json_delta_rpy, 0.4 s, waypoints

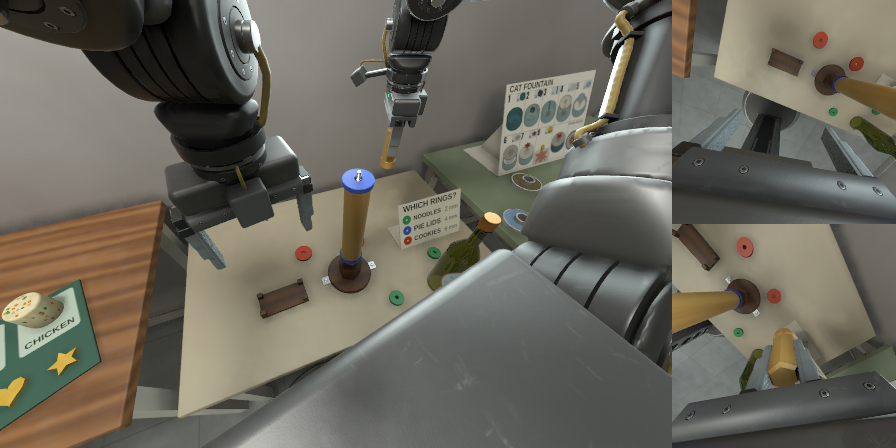R 448 -375 1017, 0 0 -100, 84 -54 0, 28. L 314 -44 1057, 0 0 -100, 0 -100 0, 110. Base. Camera 116 -39 1298, 55 -32 -77, -50 -86 0

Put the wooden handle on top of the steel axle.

{"right": {"position": {"x": -40.0, "y": 76.8, "z": 75.4}, "rotation": {"roll": 0.3, "pitch": 0.1, "yaw": 41.6}, "grip": 0.00}, "left": {"position": {"x": 0.0, "y": -0.1, "z": -0.2}, "rotation": {"roll": 0.0, "pitch": -0.1, "yaw": 0.0}}, "base": {"forward": -0.3, "left": 0.0, "turn_left": 0.0}}
